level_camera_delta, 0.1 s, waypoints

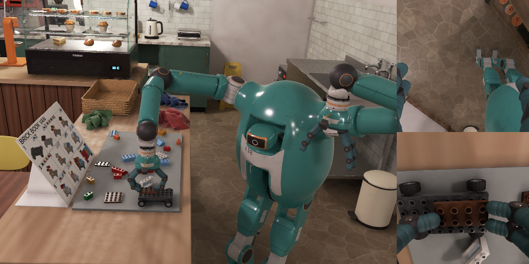R -151 739 1177, 1 100 -1, -100 1 -4, 50, tips 0 -34 132, 12 33 134, -12 33 133. L 399 467 970, 0 100 0, -72 0 69, 126, tips 0 75 145, 12 -74 147, -12 -74 147. Base. Camera 807, 2 39 92, 100 -5 0

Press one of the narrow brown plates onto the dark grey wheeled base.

R499500501500500500485t500504499i500496499m500496499 L500500500500500499500 B500500500
